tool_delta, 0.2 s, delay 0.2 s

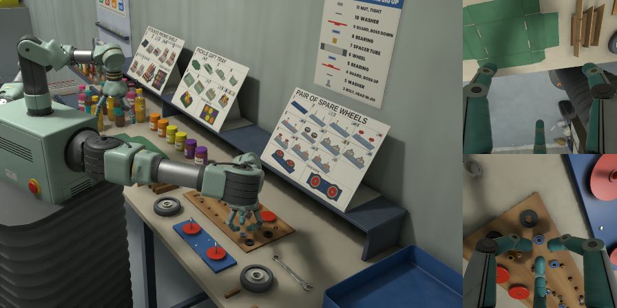R 75 892 1188, 0 100 0, -91 0 42, 27, tips 0 -21 133, 19 11 133, -18 11 133. L -421 674 1599, 0 100 0, 84 0 -54, 142, tips 0 82 147, 71 -41 147, -71 -41 147. Base. Camera 923, 2 46 89, 100 -4 0

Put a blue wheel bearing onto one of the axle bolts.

R498499505500500500501t500500500i501501500m500500500 B500500500
